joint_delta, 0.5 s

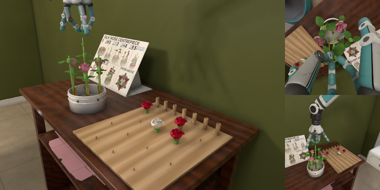R joints -36 33 96 -1 47 33, 532 336 340, 5 2 -100, 100 6 5, 13, tips 0 -6 146, 90 -30 145, 12 14 146, -12 14 146, -100 -33 140. Torso joints 839. Base. Camera 135 -471 418, 63 69 -37, 75 -66 3

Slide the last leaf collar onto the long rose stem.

R496507499501491499487t500505498i500500500m495496497r507494496l500500500
